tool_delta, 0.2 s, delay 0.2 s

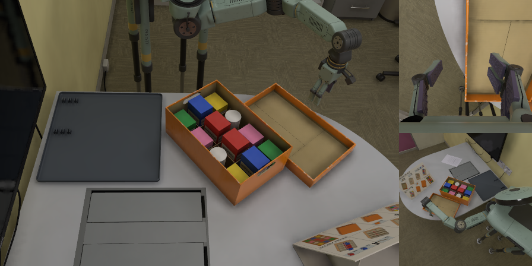R 517 955 955, 0 100 0, -75 0 -66, 81. Base. Camera 1098, 5 79 62, 100 -6 0

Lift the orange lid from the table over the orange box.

R500500500500500500456 B500500500
